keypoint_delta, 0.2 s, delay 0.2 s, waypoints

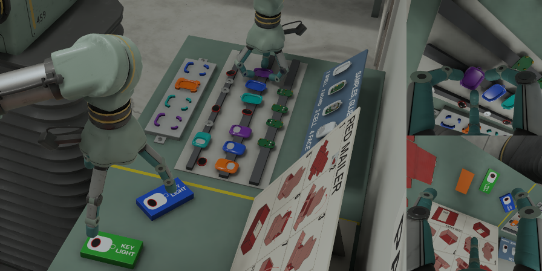R -118 726 687, 0 100 0, 36 0 93, 142, tips 0 -82 147, 71 41 147, -71 41 147. L 164 944 1294, 1 100 0, 73 0 -68, 43, tips 0 29 133, 25 -15 133, -26 -14 133. Camera 946, 1 66 75, 100 -2 0

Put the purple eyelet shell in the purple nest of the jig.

R500500500499500499499500499 L500500500485500513514499486t500496499i497503498m504502499
